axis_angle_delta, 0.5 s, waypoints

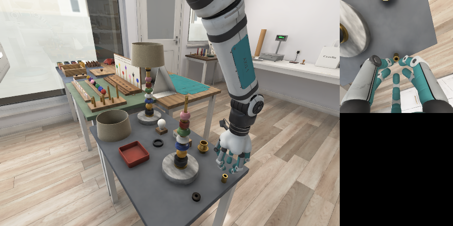R 676 -80 91, 0 0 -100, 18 -98 0, 30, tips 0 -23 147, 21 -7 147, 13 18 146, -14 18 147, -22 -7 147. Base. Camera 241 -292 528, 53 71 -48, 81 -58 4

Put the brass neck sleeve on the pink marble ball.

position: -0.1 0.1 -6.9; gripper: 2.9; thumb: 0.0 0.0 0.0; index: 0.0 0.0 0.0; middle: 0.0 0.0 0.0; ring: 0.0 0.0 0.0; little: 0.0 0.0 0.0
